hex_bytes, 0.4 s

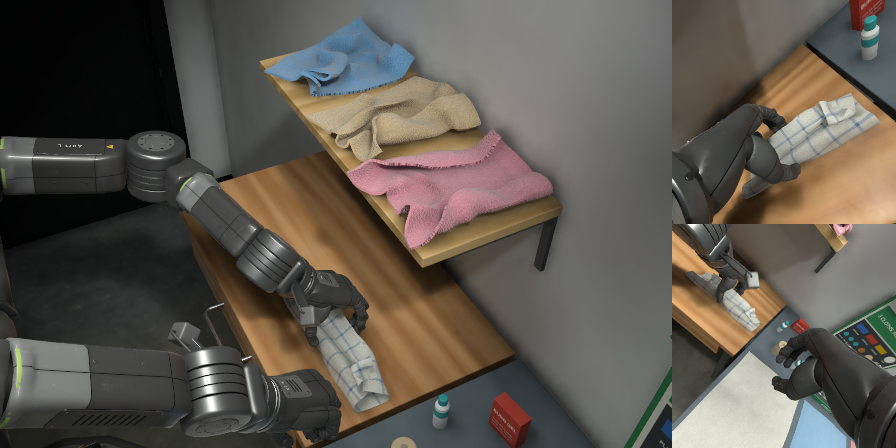R -50 803 496, 0 100 0, 80 0 60, 20, tips 15 29 124, 24 64 125, 6 65 125, -10 40 66, -21 39 60. L -9 954 772, -4 100 -2, -89 -4 -45, 57, tips 15 -11 124, 24 -83 125, 6 -83 126, -10 -41 66, -21 -39 60. Base. Camera 1771, 0 68 73, 100 1 0

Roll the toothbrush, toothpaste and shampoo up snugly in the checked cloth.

800800800800800800C9E8008008008008008008008008008008008008008008007F98637B17567FC80066D800800800800800800800800800800800800800800800800800800
